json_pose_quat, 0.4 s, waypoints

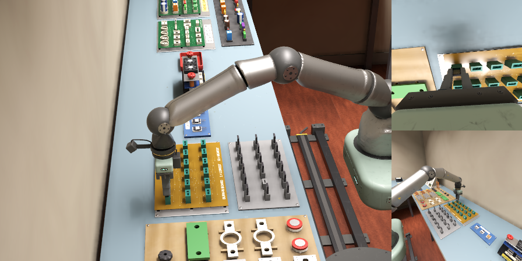R 702 175 859, 0 0 -100, 1 -100 0, 20. Base. Camera 632 1659 1984, -1 -85 -53, -100 4 -4
{"arm": {"position": [0.702, 0.175, 0.859], "rotation": [0.001, 1.000, 0.004, -0.001], "gripper": 0.020}, "base": [0.000, 0.000, 0.000]}

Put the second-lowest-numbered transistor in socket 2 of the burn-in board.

{"arm": {"position": [0.702, 0.175, 0.867], "gripper": 0.034}}
